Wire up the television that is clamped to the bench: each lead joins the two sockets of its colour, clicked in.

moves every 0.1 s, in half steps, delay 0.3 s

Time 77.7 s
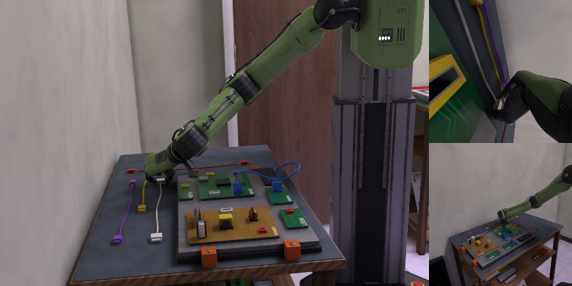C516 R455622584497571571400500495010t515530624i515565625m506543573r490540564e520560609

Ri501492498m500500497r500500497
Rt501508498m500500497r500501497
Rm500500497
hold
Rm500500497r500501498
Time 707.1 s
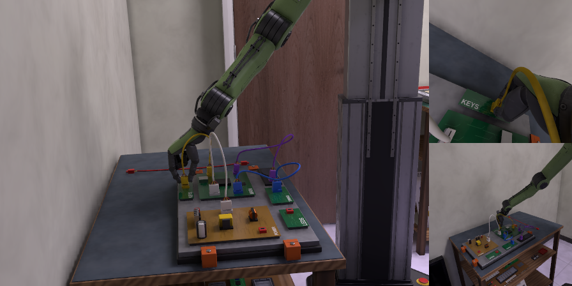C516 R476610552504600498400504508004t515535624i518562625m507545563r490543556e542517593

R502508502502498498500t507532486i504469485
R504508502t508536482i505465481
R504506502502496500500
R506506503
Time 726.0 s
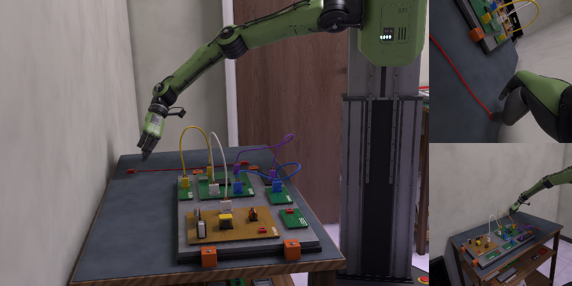C516 R439611613452588494512500401018t515524625i515570625m506543574r490540566e515527651

R474536495496504534500
R476538495500506532500
R478532495503506529500
R484524496503504523500
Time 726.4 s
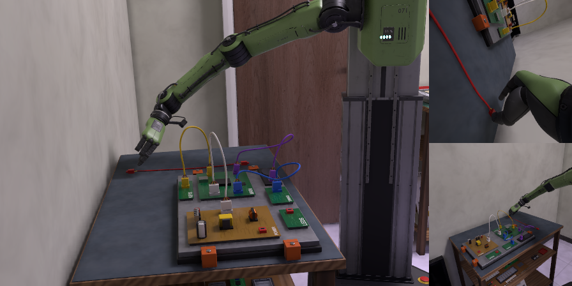C516 R434616613436577492509497400018t515524625i515570625m506543574r490540566e519538652

R488520499502504516500
R492514499501502510500
R496508500499500506500
R500504500500500504500
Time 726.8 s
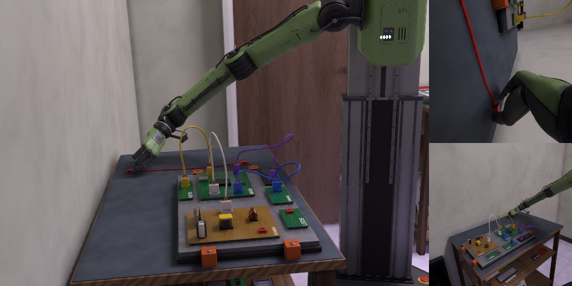C516 R430621612424565496506500400018t515524625i515570625m506543574r490540566e522547648

hold
R500502500
hold
hold
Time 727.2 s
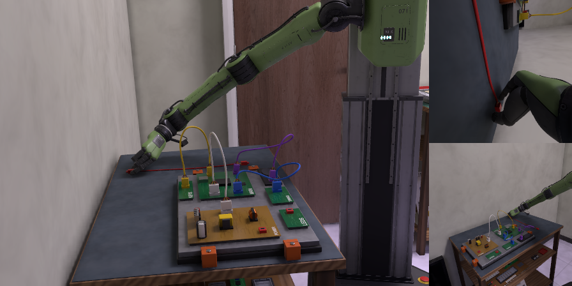C516 R430622612422563496506501400018t515524625i515570625m506543574r490540566e522549647

R500500500500500498500t501499499
hold
R500498500
hold
Rt500500501
R500500500
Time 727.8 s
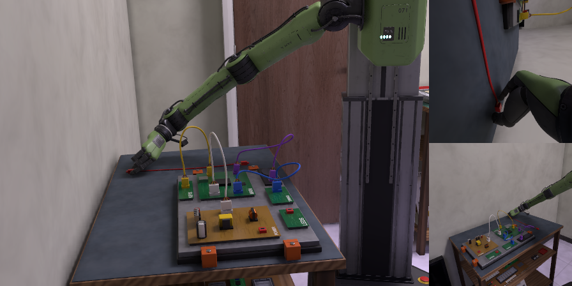C516 R430622612422563496506501400019t515523624i515570625m506543574r490540566e523549647

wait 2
R500498500500500498500
Rt500501500
hold
R500498500
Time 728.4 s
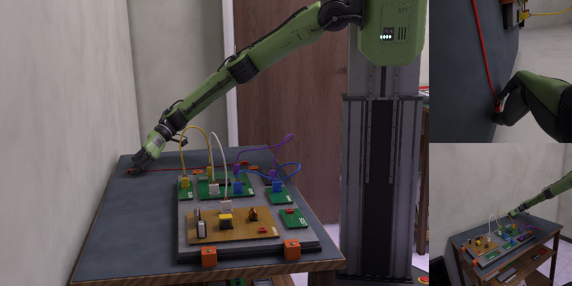C516 R430622612423563496506501400019t515523625i515570625m506543574r490540566e522548647

hold
hold
hold
Rt500506500i500495500
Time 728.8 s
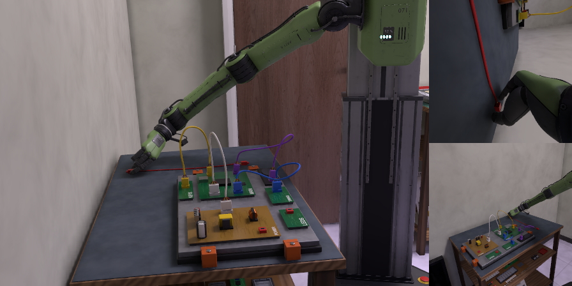C516 R430622612423564496506501400018t515524625i515570625m506543574r490540566e522548647

hold
Rt500506500i500495500
Rt500505500i500495500
Rt500504500i500495500
Rt500505500i501494500
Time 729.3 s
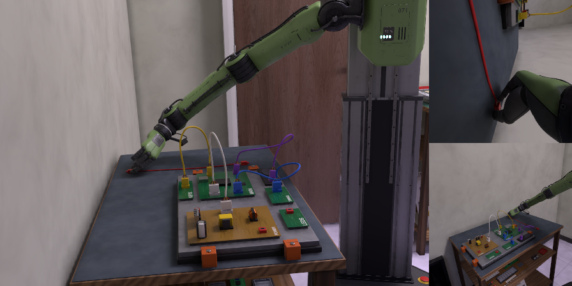C516 R430621612423564496506501400010t515529625i515566626m506543574r490540566e522548647

Rt500505500i501494500
Rt500505500i501494500
Rt500503499i500496499
Rt501508497i501492497m500500498r500500498
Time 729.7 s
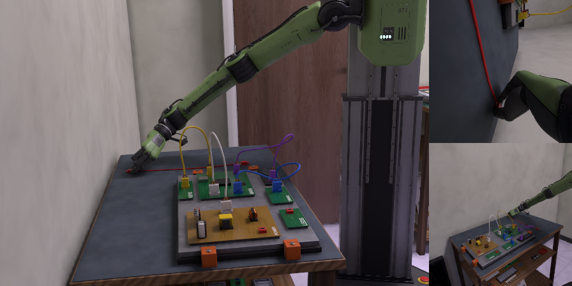C516 R430621612423564496506501400002t515534625i516560626m506543574r490540566e522548647

Rt501513495i502487495m500500497r500500497
Rt501514495m500500497r500500497
Rt501514495i502487495m500500497r500500497
Rm500500497r500500497
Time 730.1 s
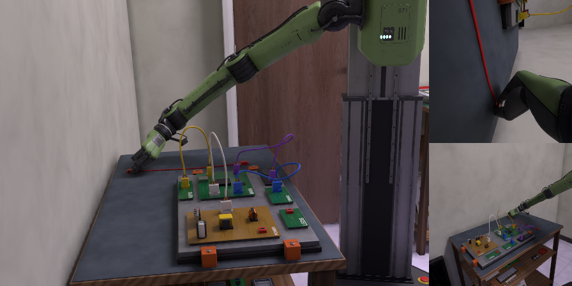C516 R430621612423564496506501400001t515535625i516559626m506543573r490540565e522548647

Rm500500497r500500497
Rm500500497r500500497
hold
Rm500500497r500501497
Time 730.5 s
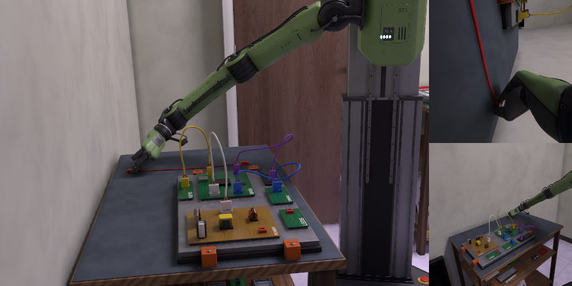C516 R430622612423564496506501400000t515536624i516558625m506544568r490540561e522548647

hold
Rm500500497
Rt502513496m500501498r500501499
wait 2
R500496500r500501499
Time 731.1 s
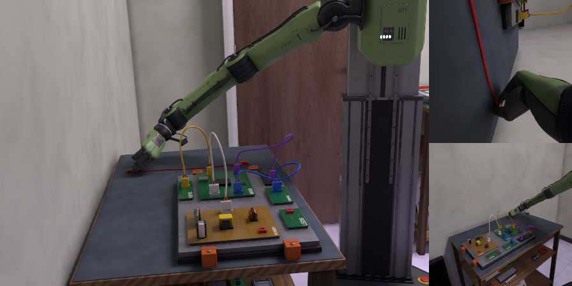C516 R430622612423564496506501400000t515536624i516559625m506544564r490541557e522548647

R500482500e500484500
R500466500e500468500
R502458500e500460500
R504466500e500466500
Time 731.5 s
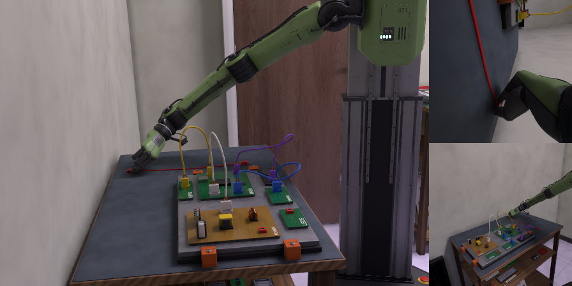C516 R429620612423564496506501400001t515536624i516558625m506545563r490543556e522547648

R502482500
hold
hold
hold
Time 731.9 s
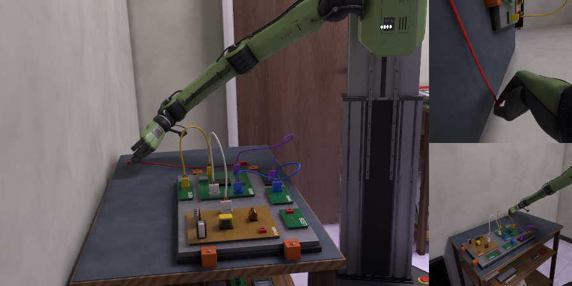C516 R430613613423564496506501400001t515536624i516558625m506545563r490543555e522540648

hold
R500482502498494500500
R498462504496486498500t501515495i502486495
R493434507497478494500
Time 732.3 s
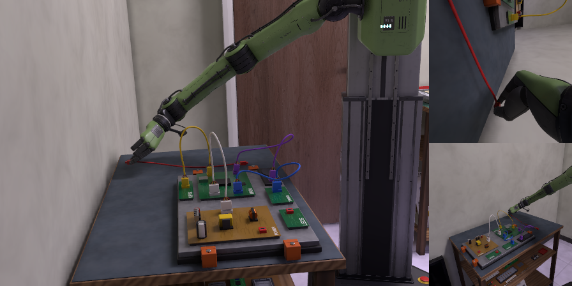C516 R430614612423564496506501400001t515536624i516558625m506545563r490543555e522540648

R493412509497472492500i503485495
R495400509499470490500t502515495
R497398508503472490500
R496398504507474491500
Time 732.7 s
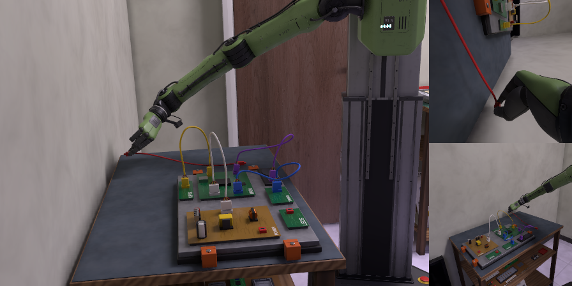C516 R429602613427566484520498402001t515536624i516558626m506545563r490543555e519532649

R494398501511476491500
R494400495515480490500
R493400487519482492500
R493404475519486492500
